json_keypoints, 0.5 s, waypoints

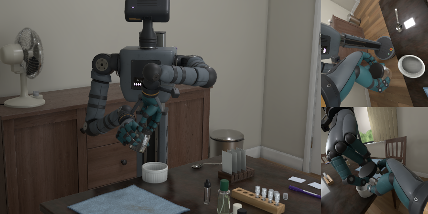R 463 35 111, 54 65 -53, 84 -43 32, 45, tips 15 16 124, 24 75 125, 7 78 124, -10 40 61, -21 39 55. L 451 47 159, 14 -41 -90, 90 -33 29, 50, tips 15 -15 124, 24 -79 125, 6 -80 125, -10 -43 56, -22 -42 51. Camera 2169 300 641, -97 -11 -23, -12 99 1
{"right": {"points": [398.5, -43.4, 174.6, 436.0, 49.3, 100.7, 490.9, 20.9, 121.8], "thumb": [15.3, 16.2, 124.1], "index": [23.6, 75.1, 125.1], "middle": [6.6, 77.9, 124.4], "ring": [-9.7, 40.1, 60.9], "little": [-20.7, 39.5, 55.1]}, "left": {"points": [434.0, 95.8, 266.8, 482.4, 35.3, 168.8, 419.9, 58.4, 148.4], "thumb": [14.6, -14.6, 124.3], "index": [24.2, -78.8, 125.3], "middle": [5.7, -79.6, 125.3], "ring": [-10.1, -43.2, 55.9], "little": [-21.8, -41.6, 51.3]}}

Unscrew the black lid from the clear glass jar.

{"right": {"points": [397.2, -42.9, 175.1, 441.1, 46.7, 103.8, 483.5, 24.7, 120.1], "thumb": [18.2, 52.5, 112.9], "index": [21.6, 56.6, 120.8], "middle": [6.0, 61.0, 120.1], "ring": [-9.7, 40.6, 57.5], "little": [-20.8, 39.7, 52.8]}, "left": {"points": [434.3, 96.1, 266.8, 476.2, 38.0, 166.7, 426.8, 56.1, 150.6], "thumb": [16.5, -51.7, 113.3], "index": [21.2, -57.9, 121.3], "middle": [6.7, -59.7, 119.3], "ring": [-10.4, -42.6, 56.0], "little": [-21.3, -41.1, 51.7]}}
